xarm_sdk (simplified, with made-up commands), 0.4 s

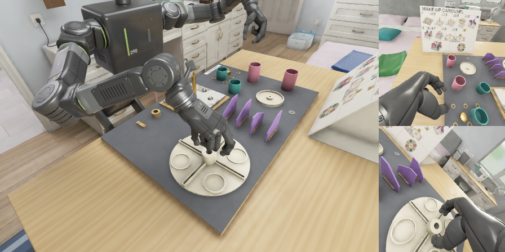R 631 -201 955, 1 0 -100, 96 27 0, 58, tips 15 10 124, 24 83 126, 7 83 126, -10 41 66, -22 40 59. L 438 353 1037, -3 -61 -79, -94 -26 24, 26, tips 15 -26 125, 24 -67 126, 6 -67 125, -10 -40 66, -21 -39 59. Base. Camera 840 -501 1341, -51 55 -66, 76 65 -5
right.set_servo_cartesian([630.6, -200.7, 955.1, 179.8, 0.3, 105.5])
right.set_gripper_position(515)
right.move_thumb(14.8, 10.0, 124.4)
right.move_index(24.0, 83.0, 125.5)
right.move_middle(6.6, 83.3, 125.5)
right.move_ring(-9.8, 40.7, 66.4)
right.move_little(-21.8, 39.6, 59.2)
left.set_servo_cartesian([438.1, 353.4, 1037.3, 163.1, -34.4, -64.7])
left.set_gripper_position(233)
left.move_thumb(15.1, -26.0, 124.6)
left.move_index(23.9, -67.4, 125.7)
left.move_middle(6.2, -67.2, 125.4)
left.move_ring(-9.6, -40.0, 66.1)
left.move_little(-21.2, -38.8, 59.5)
base.move(0.0, 0.0, 0.0)

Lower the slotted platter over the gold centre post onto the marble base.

right.set_servo_cartesian([630.0, -203.3, 954.9, 179.8, 0.2, 105.5])
right.set_gripper_position(517)
right.move_thumb(14.9, 9.8, 124.4)
right.move_index(24.0, 83.1, 125.5)
right.move_middle(6.6, 83.4, 125.5)
right.move_little(-21.7, 39.6, 59.3)
left.set_servo_cartesian([474.5, 300.2, 1032.3, 164.3, -33.6, -72.2])
left.set_gripper_position(237)
left.move_thumb(15.1, -25.6, 124.8)
left.move_index(23.9, -67.3, 125.7)
left.move_middle(6.2, -67.8, 125.4)
left.move_ring(-9.7, -39.9, 66.0)
left.move_little(-21.0, -38.8, 59.5)
base.move(0.4, -0.1, 0.0)
